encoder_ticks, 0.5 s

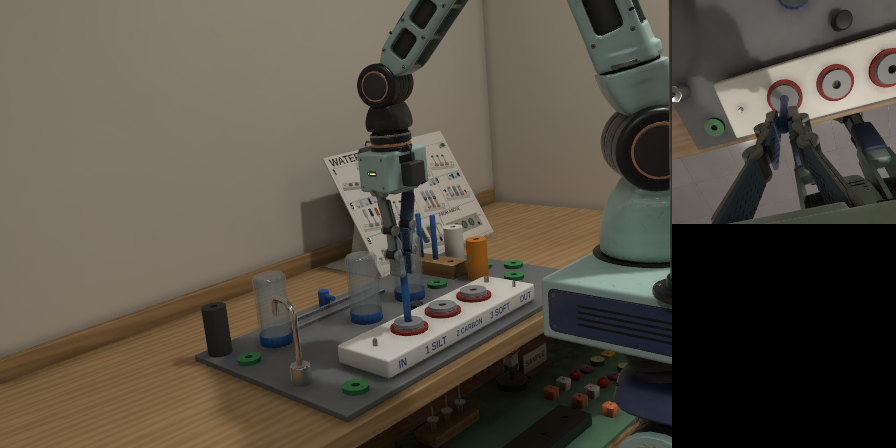R joints -38 13 -21 126 6 42 14, 375 121 1019, 0 -1 -100, -1 -100 1, 11. Torso joints 418. Base. Camera -394 953 1353, 72 -66 -22, -69 -72 -11
1611,2191,1813,3486,2117,2526,2211,11,418,0,0,2048

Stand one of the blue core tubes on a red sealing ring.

1613,2193,1814,3489,2119,2521,2209,7,418,0,0,2048
